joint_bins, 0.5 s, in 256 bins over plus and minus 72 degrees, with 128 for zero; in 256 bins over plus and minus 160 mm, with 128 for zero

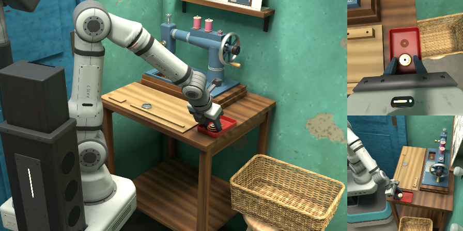R joints 52 0 132 39 28 -67, 374 -302 20, 48 -15 -86, -30 -96 0, 46. Torso joints 224. Base. Camera -974 -716 793, 82 34 -46, 39 -92 1

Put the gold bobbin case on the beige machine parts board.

121 135 113 85 149 173 106 128 128 128 128
